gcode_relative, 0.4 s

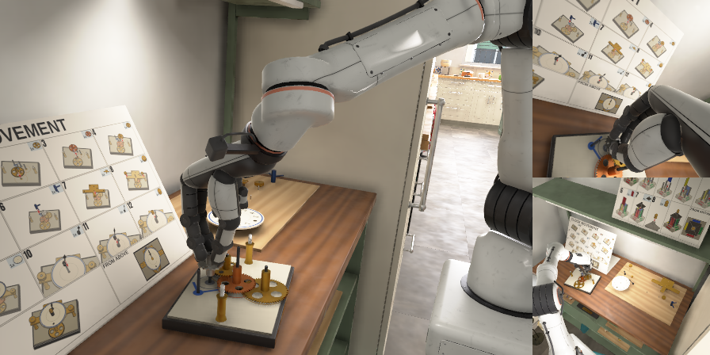R 520 390 77, 0 -3 -100, 94 -33 1, 4, tips 21 52 177, 34 76 178, 9 77 178, -14 58 88, -30 57 80. Camera 186 929 390, 40 -87 -29, -90 -44 7

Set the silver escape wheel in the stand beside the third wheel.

G91 G1 X0.1 Y0.2 Z-12.8 A0.0 B0.0 C0.0 S0.0
